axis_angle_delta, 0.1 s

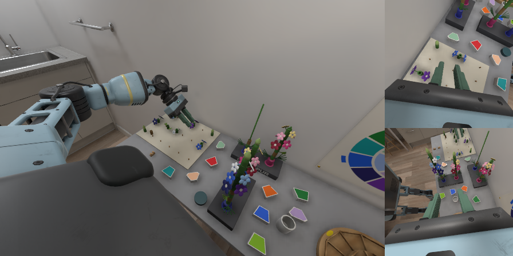R 463 -91 329, -8 67 -73, 99 12 0, 42. L 538 426 93, 25 -64 -73, -93 -36 0, 25. Base. Head 44 42. Camera 177 58 522, 53 52 -67, 70 -71 0

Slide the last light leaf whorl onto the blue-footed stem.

right position: 0.0 0.0 0.0; rotation: 0.26 0.45 0.86 0.1
left position: -1.6 4.9 -0.8; rotation: -0.04 0.04 -1.00 0.5
base: 0.0 0.0 0.0
